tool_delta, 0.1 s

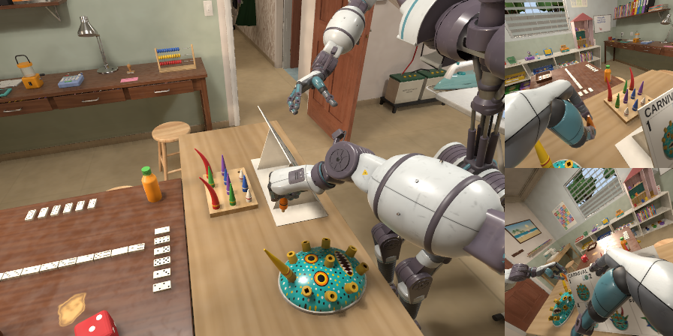R 207 464 997, 17 42 -89, -98 -1 -20, 119, tips 21 -14 152, 30 130 154, 6 130 154. L 65 555 613, -5 90 42, 100 4 1, 2, tips 21 -42 152, 24 -73 154, 9 -55 79. Base. Camera 1541, -2 60 80, 100 4 0

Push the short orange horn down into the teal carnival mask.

R500500500t500500500i500500500m500500500 L460541491505500488498t502489496i502511497m500500500 B500500500
